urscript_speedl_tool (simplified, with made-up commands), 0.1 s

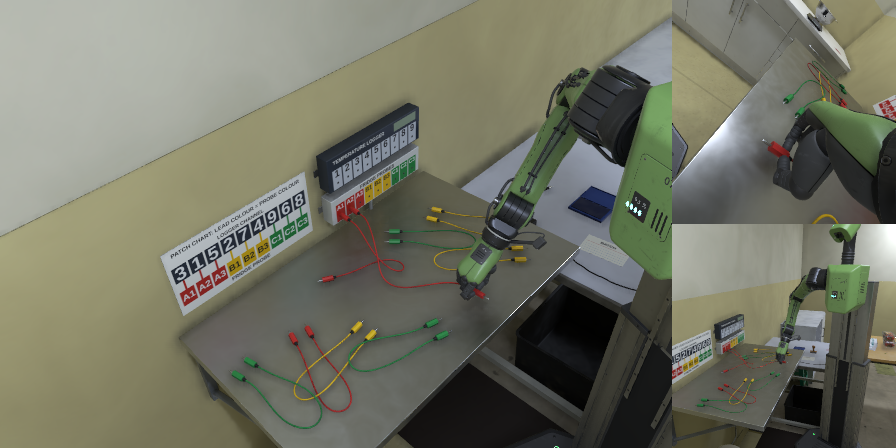R 239 1010 908, -6 99 12, -77 3 -64, 1, tips 18 35 106, 19 57 109, 7 45 63, -10 42 57. Base. Camera 1030, -5 65 76, 100 8 0

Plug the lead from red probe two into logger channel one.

speedl(in_tool([-0.095, 0.112, 0.003, 0.07, 0.30, 1.02]), a=5)
rq_move(255)
set_thumb([0.000, 0.000, 0.000])
set_index([0.000, 0.000, 0.000])
set_middle([0.000, 0.000, 0.000])
set_ring([0.000, 0.000, 0.000])
set_base([0.000, 0.000, 0.00])
